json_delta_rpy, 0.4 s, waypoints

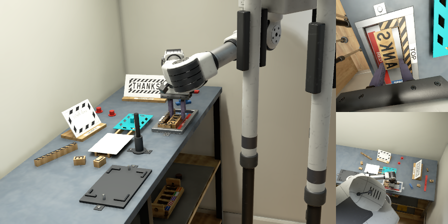R 490 192 29, 0 0 -100, 78 63 0, 35. Base. Camera -885 1020 681, 81 -46 -37, -52 -85 -6

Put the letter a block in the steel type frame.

{"arm": {"position": {"x": -0.4, "y": 0.5, "z": -3.0}, "grip": 0.45}, "base": {"forward": -0.2, "left": 0.0, "turn_left": 0.0}}
